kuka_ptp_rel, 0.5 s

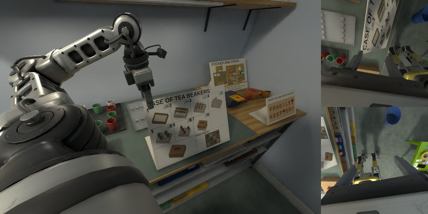R joints 140 45 -108 107 -52 98 -121, 358 -186 398, 0 0 -100, 0 -100 0, 110. L joints 96 100 -66 133 -73 104 18, 268 369 299, 14 -4 -99, -29 -96 0, 66. Torso joints 435. Base. Head 52 36. Camera 94 69 521, 49 63 -59, 79 -61 0

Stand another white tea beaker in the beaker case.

R: PTP_REL {A1 -0.32, A2 0.29, A3 -0.21, A4 0.69, A5 -0.39, A6 -0.57, A7 0.18}
L: PTP_REL {A1 -0.95, A2 14.22, A3 -1.95, A4 -4.15, A5 -5.58, A6 -1.95, A7 0.64}
SET_torso({t1 4.5})
